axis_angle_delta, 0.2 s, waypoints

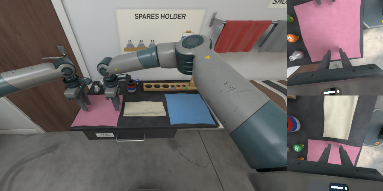R 587 159 835, 3 -1 -100, -100 -1 -3, 36. L 583 344 835, 4 0 -100, -100 -1 -4, 36. Base. Head 0 42. Camera 140 3 1326, 74 0 -67, 0 -100 0

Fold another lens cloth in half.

right position: 0.5 1.8 -0.9; rotation: 0.26 0.96 0.00 1.6
left position: 0.5 1.8 -0.9; rotation: -0.02 1.00 0.01 1.9
base: 0.0 0.0 0.0
